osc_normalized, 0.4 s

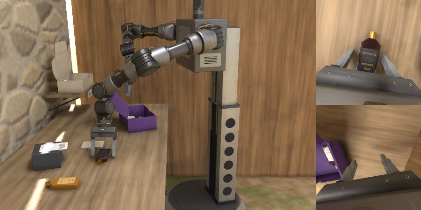R 438 -266 131, 17 2 -99, 12 -99 0, 70. L 631 383 22, 11 36 -93, 96 -29 0, 83. Base. Camera 655 1681 617, -20 -94 -28, -98 22 -2

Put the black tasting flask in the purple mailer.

[0.000, 0.000, 0.000, 0.000, 0.000, 0.000, -0.27, 0.001, -0.001, 0.006, 0.000, 0.000, 0.000, -0.34, 0.000, 0.000, 0.000]
